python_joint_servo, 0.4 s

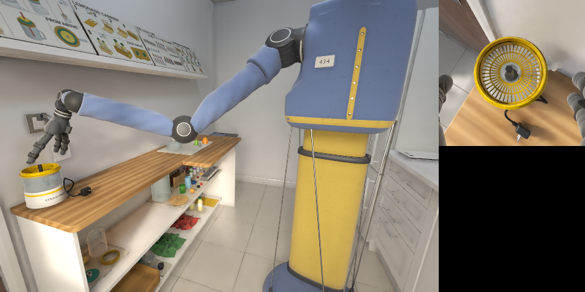R joints 42 29 42 63 43 -82 45, 747 -1035 1070, 35 -30 -89, -76 -65 -7, 152, tips 0 -89 176, 15 88 178, -15 88 178. Torso joints 911. Base. Camera 1051 50 1328, -81 -52 -26, -54 84 0
arm.servo_j([0.730, 0.513, 0.739, 1.098, 0.743, -1.427, 0.789])
arm.gripper.move(0.152)
arm.move_thumb(0.000, -0.089, 0.176)
arm.move_index(0.015, 0.088, 0.178)
arm.move_middle(-0.015, 0.088, 0.178)
torso.move(0.911)
base.move(0.000, 0.000, 0.000)

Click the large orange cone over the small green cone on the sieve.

arm.servo_j([0.728, 0.514, 0.740, 1.100, 0.744, -1.430, 0.788])
arm.move_index(0.015, 0.088, 0.177)
